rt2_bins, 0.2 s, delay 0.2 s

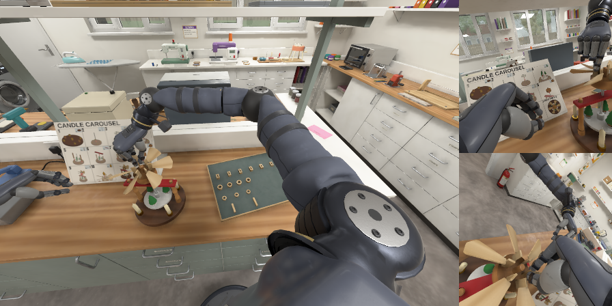R 599 -58 252, 11 9 -99, -4 100 9, 0, tips 16 37 124, 17 50 125, 7 45 63, -10 43 56, -22 42 51. L 685 152 212, -9 -62 -78, -69 60 -40, 5, tips 15 -37 125, 21 -57 126, 4 -57 126, -12 -57 122, -28 -60 109. Base. Head -41 43. Camera 113 -55 637, 55 -48 -68, -66 -75 0

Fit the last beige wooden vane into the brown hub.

0 128 126 128 129 129 103 255 128 128 128 128 128 128 128 128 128 128 128 128 128 128 128 128 128 128 128 128 128 241 128 128 128 128 128 128 128 128 128 128 128 128 128 128 128 128 128 128 128 128
